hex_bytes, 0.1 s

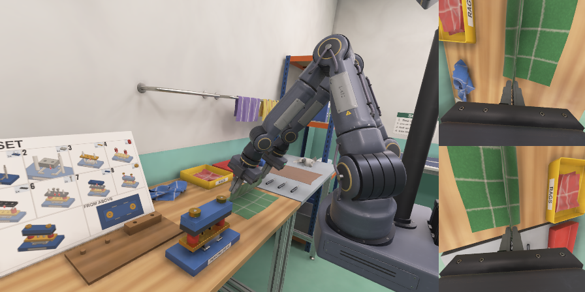R 226 320 976, -31 92 23, -74 -38 56, 2. L 81 321 786, -30 92 23, 74 38 -56, 2. Base. Camera 406, 2 20 98, 100 -9 0

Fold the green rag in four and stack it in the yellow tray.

80278C8127C57FD7FDFFF7F5878814833803801F5D800800800
